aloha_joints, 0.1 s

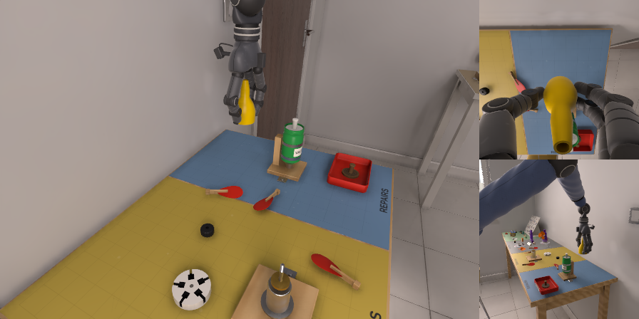R joints 129 32 -126 99 -72 29 -112, 800 -220 160, 2 0 -100, -11 -99 0, 50, tips 0 -36 176, 15 36 178, -15 36 178. Torso joints 507. Base. Camera 535 401 436, 34 -77 -54, -91 -41 1
[2.249, 0.551, -2.197, 1.720, -1.249, 0.505, -1.956, 0.33, 0.000, -0.036, 0.176, 0.015, 0.036, 0.178, -0.015, 0.036, 0.178, 0.507, 0.000, 0.000, 0.000]

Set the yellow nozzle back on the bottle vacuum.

[2.328, 0.575, -2.191, 1.779, -1.288, 0.557, -2.108, 0.23, 0.000, -0.009, 0.167, 0.015, 0.013, 0.172, -0.015, 0.013, 0.172, 0.507, 0.000, 0.000, 0.000]
